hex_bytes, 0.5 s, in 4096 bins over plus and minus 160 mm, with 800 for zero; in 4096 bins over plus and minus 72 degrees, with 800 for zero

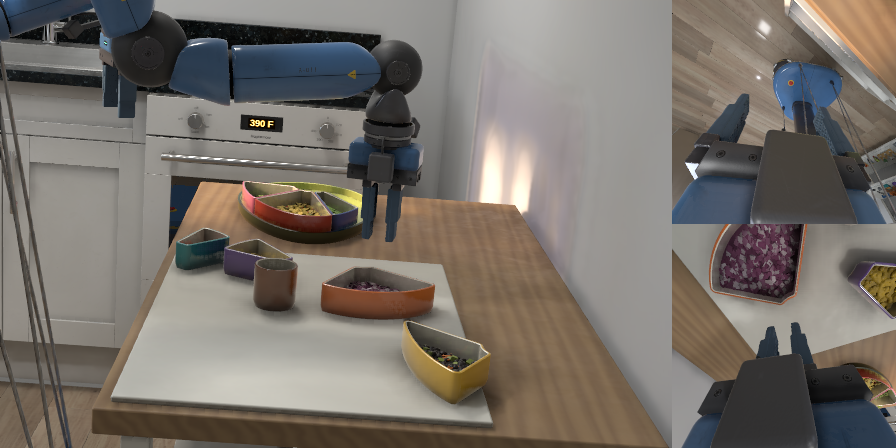R 92 413 1487, 0 100 1, -98 0 21, 22. L -353 349 1938, 0 100 0, 43 0 -90, 94. Base. Camera 505, 2 27 96, 100 -8 0

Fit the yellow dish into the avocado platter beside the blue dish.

DC06217FC7FD7FB6F7C53800800800800800800000800800800
